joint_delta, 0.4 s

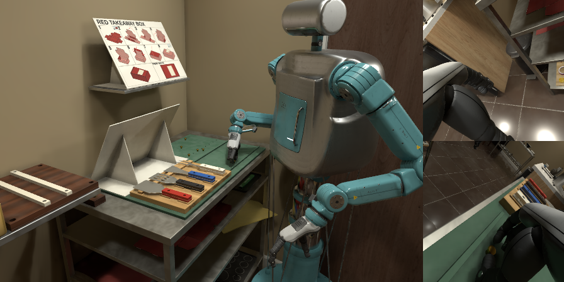R joints -28 15 16 128 56 -77 -59, 250 -246 874, 4 6 -100, 57 82 7, 12, tips 18 28 106, 17 66 108, 6 43 74. L joints -35 28 4 120 15 -43 16, 270 330 804, 0 0 -100, -100 0 0, 96, tips 15 12 123, 21 -106 124, 4 -106 125. Torso joints 401. Base. Camera 699 999 1432, -25 -91 -32, -96 26 0

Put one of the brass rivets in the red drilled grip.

R500500499496500503497492t500505500i501493500m500500499 B500500500
